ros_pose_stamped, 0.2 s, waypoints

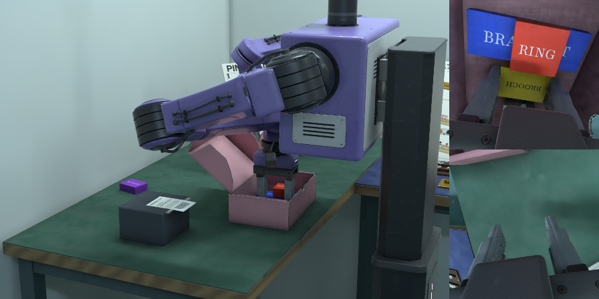R 301 -238 131, -31 14 -94, 95 6 -30, 51. L 204 -33 22, 0 0 -100, -100 -2 0, 54. Base. Camera -354 1536 632, 39 -88 -28, -92 -40 -1
right_pose: {position: {x: 0.3013, y: -0.2380, z: 0.1307}, orientation: {x: -0.682, y: -0.711, z: 0.056, w: 0.162}}
right_gripper: {position: 0.0509}
left_pose: {position: {x: 0.2040, y: -0.0331, z: 0.0219}, orientation: {x: 0.716, y: -0.698, z: 0.001, w: 0.001}}
left_gripper: {position: 0.0542}
base: {forward: 0.0000, left: 0.0000, turn_left: 0.000}

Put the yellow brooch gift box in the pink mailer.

right_pose: {position: {x: 0.3336, y: -0.2331, z: 0.1287}, orientation: {x: -0.693, y: -0.703, z: 0.045, w: 0.153}}
right_gripper: {position: 0.0818}
left_pose: {position: {x: 0.2041, y: -0.0333, z: 0.0228}, orientation: {x: 0.716, y: -0.698, z: 0.000, w: 0.000}}
left_gripper: {position: 0.0692}
base: {forward: 0.0001, left: 0.0000, turn_left: 0.000}
